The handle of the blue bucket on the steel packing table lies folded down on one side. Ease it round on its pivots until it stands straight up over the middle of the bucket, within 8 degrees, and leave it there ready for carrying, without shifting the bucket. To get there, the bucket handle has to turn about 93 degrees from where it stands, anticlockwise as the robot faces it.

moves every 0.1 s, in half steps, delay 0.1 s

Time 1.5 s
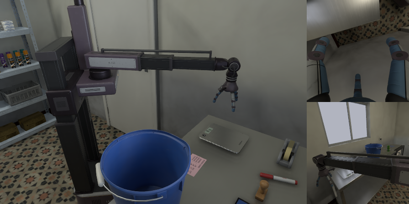C527 R608656536500600500491500600142t500418647i571541647m429541647e584595542

hold
R495500497501500498500t500506500i495497500m505497500
R484500492502502497500t500512500i490494500m510494500
R463500480504504491500i490494500m510494500
R438498466506506484500t500509499i491495499m509495499
R410496452508508477500t500506500i491495500m509495500
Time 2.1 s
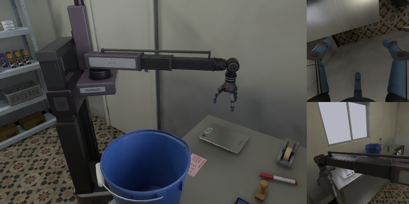C527 R605656535503600501492499600125t500429647i561535647m439535647e577595539

R388494440511512473500t500506500i491495500m509495500
R375490436510514471500t500506500i496498500m504498500
R368488434510514471500t500507500i496498500m504498500
R367486436508512469500t500499500i497498500m503498500
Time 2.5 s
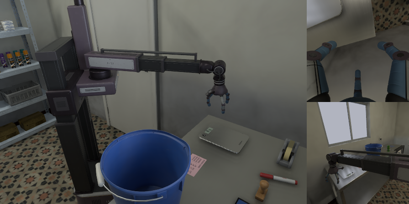C527 R591655527515599505497495600108t500436647i553530647m447530647e558595531

R366484437507512471500t500506501i484491500m516491500
R366482437507512471500t500501500i499499500m501499500
R366480437506512473500t500503500i498499500m502499500
R366478437505512474500t500501499i507504499m493504499
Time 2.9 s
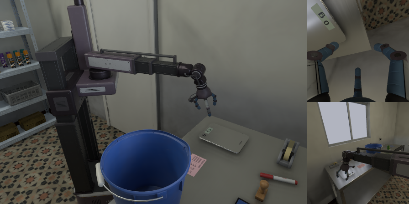C527 R567652515534594509503490599092t500441647i545526647m455526647e520595520

R369478437505512474500
R369478437504512476500i503502500m497502500
R370476435502512475500
R370476435501512477500
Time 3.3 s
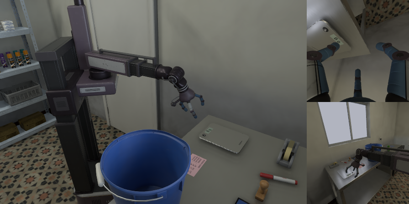C527 R546649505547588509508486599100t500442646i550529647m450529647e494595514

R371474434501512477500
R372474432502510479500
R375474429502510479500
R376474427500510478500
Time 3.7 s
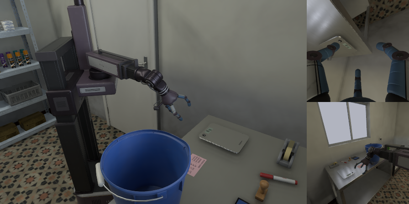C527 R528645495558581507512484598100t500442646i550529647m450529647e475595509

R377474425500510478500
R378474424499510480500
R380472420499510480500
R381472419498508482500
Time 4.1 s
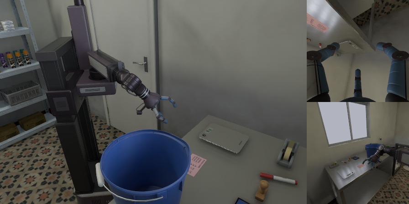C527 R508640483567574504515481597100t500442646i550529647m450529647e454595502

R383472415498508482500
R386472412499508483500
R390472410499508483500
R393472405499508483500
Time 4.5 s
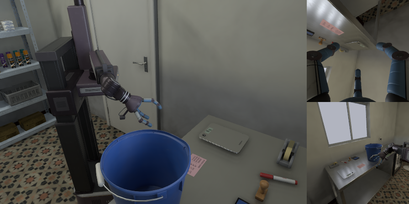C527 R490636469575566500517480597100t500442646i550529647m450529647e435595493

R396472404498508482500
R399472399497506483500
R401472396498506484500
R406472392498506484500
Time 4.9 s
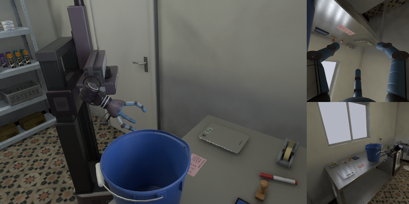C527 R473631454581558496519479596100t500442646i550529647m450529647e419595481

R410474390498506484500
R415474386497506486500
R418474381497506486500
R423476377497504486500
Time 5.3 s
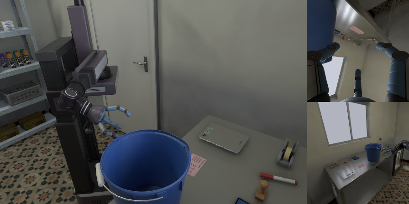C527 R458626436586551493521478595100t500442646i550529647m450529647e405595465

R427476375498504489500
R433478374498504489500
R438478370498504489500
R444480367498504489500
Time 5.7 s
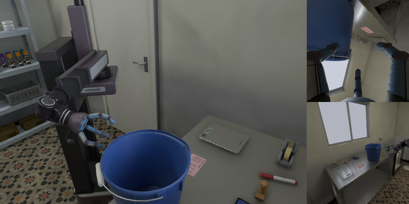C527 R445622413589544490521478595100t500442646i550529647m450529647e391594442

R448482365498504489500
R455484362498504492500
R458486361498504492500
R464486359
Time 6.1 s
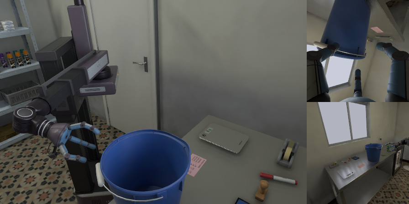C527 R437619391591539488522478595100t500442646i550529647m450529647e383595421

R469488359497502493500
R476490366499502494500
R481492377499502494500
R486496402
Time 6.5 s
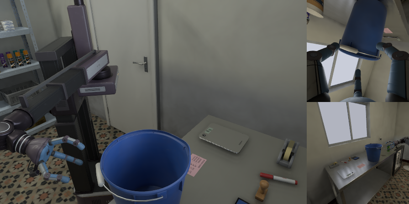C527 R432617371592536487522478595100t500442646i550529647m450529647e379594404

R492498430
R494500458
R499498480
R500498493
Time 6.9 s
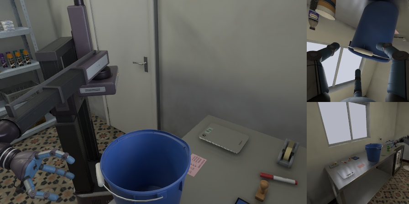C527 R431616357593535487522478595100t500442646i550529647m450529647e377595390

hold
hold
R512500501
R523500501
R543500500
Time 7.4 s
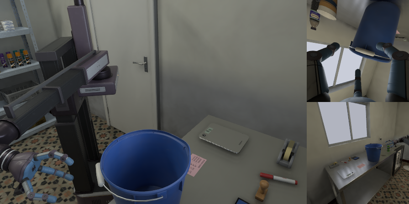C527 R431616357593535486522478595100t500442646i550529647m450529647e378595390

R558500500
R571500502
R575498502
R571496502
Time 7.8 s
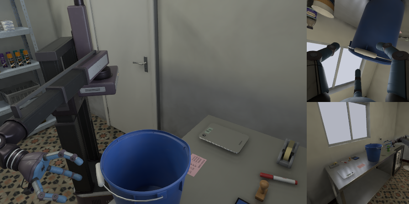C527 R439616357593535486522478595100t500442646i550529647m450529647e384595390

R564494502499500497500
R550488500499500494500
R540482501498500492500
R523476501499500487500
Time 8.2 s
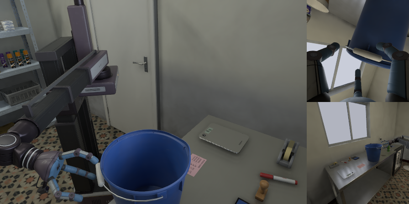C527 R450616357593534486522478595100t500442646i550529647m450529647e394595390

R510470499497500486500
R500468500497498483500
R493464500498498482500
R493458500497496479500
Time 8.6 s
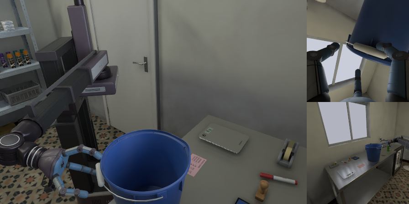C527 R452611357596526486520477595101t500442646i551529647m450529647e395595390

R493452500498494477500
R494446501496494473500
R496438502496492471500
R504430505496492466500
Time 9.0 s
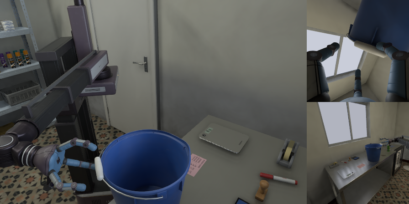C527 R451603357599513489514477596101t500442646i551529647m450529647e392595389

R513424509498490463500i499500499
R526422512498490463500
R533422515498490463500i498500499
R542426516498490463500
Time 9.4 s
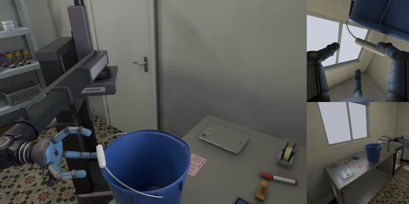C527 R454591359600493494504476597100t500442646i550529646m450529647e395595387

R548430518499490466500i499500500
R556436520499490468500
R562442522500490471500i499500501
R564450523502490475500
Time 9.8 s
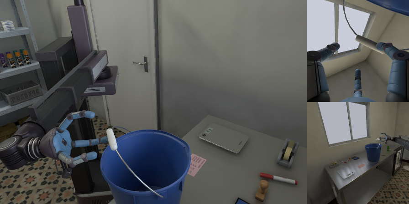C527 R461579362597475500494477597100t500442646i550529646m450529647e404595387

R568458524502492479500i500500501
R565468522501492484500
R559476520501494488500
R548484515500494493500
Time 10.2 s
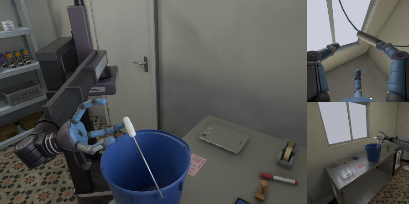C527 R472573366593464504487477597100t500442646i550529647m450529647e415595388

R538488511501496496500
R529494510
R522496507501498498500
hold
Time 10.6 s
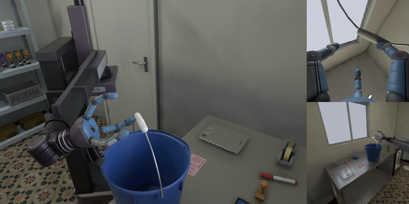C527 R478571368592461506484477596100t500442646i550529647m450529647e420594389

hold
hold
hold
R494498501499500497500t500494501i505503500m495503500
R485496504t500488501i510506500m490506500
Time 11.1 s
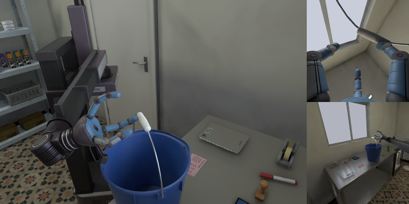C527 R479571368592461506484477596100t500442646i550529647m450529647e421595389

R467496509t500483500i514508500m486508500
R448498516498500499500t500482499i516509499m484509499
R427498526t500488499i512507499m488507499
R412500535t500493500
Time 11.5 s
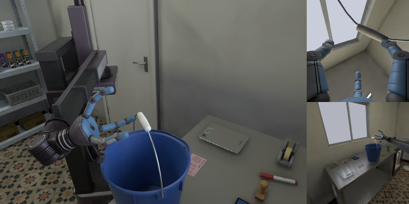C527 R475570369591460506483478596132t500425647i563536647m436537647e417595390

R404500544t500497500i503502500
R399500551t500499500
R401500554
R404498554
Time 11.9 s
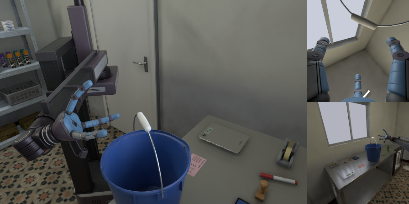C527 R460570375591460507483478596142t500418646i571541646m429541646e404595396

R417498548
R433498539
R451500530
R467500521
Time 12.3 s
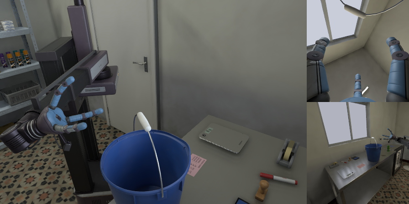C527 R445570384591460506484478596142t500418646i571541647m429541646e390595405

R479500513
hold
hold
hold
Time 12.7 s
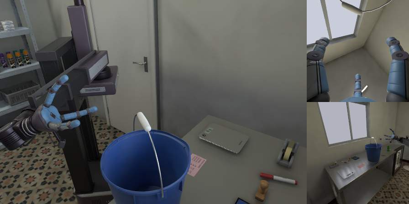C527 R442570386591460507483478596142t500418646i571541647m429541646e388595407

hold
hold
hold
hold
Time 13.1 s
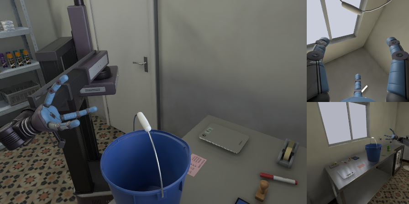C527 R441570386591460507483478596142t500418646i571541647m429541646e388595407

hold
hold
hold
hold
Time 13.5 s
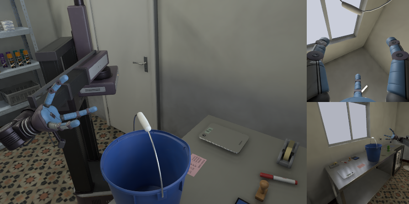C527 R442570386591460507483478596142t500418646i571541647m429541646e388595407

done
